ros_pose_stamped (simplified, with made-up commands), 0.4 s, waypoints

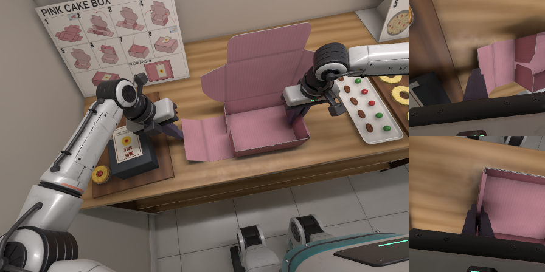R 479 -50 21, 0 -2 -100, 0 100 -2, 7. L 486 327 50, 0 -32 -95, 0 -95 32, 0. Base. Camera 209 248 627, 41 0 -91, -17 -98 -8
right_pose: {position: {x: 0.4785, y: -0.0503, z: 0.0208}, orientation: {x: 0.001, y: 1.000, z: -0.012, w: 0.001}}
right_gripper: {position: 0.0070}
left_pose: {position: {x: 0.4863, y: 0.3266, z: 0.0497}, orientation: {x: 0.987, y: -0.002, z: -0.001, w: 0.163}}
left_gripper: {position: 0.0000}
base: {forward: 0.0000, left: 0.0000, turn_left: 0.000}

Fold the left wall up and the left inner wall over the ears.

right_pose: {position: {x: 0.4777, y: -0.0474, z: 0.0157}, orientation: {x: -0.002, y: 1.000, z: -0.020, w: -0.002}}
right_gripper: {position: 0.0071}
left_pose: {position: {x: 0.4856, y: 0.2726, z: 0.0698}, orientation: {x: 0.966, y: -0.003, z: -0.002, w: 0.260}}
base: {forward: 0.0000, left: -0.0002, turn_left: -0.001}
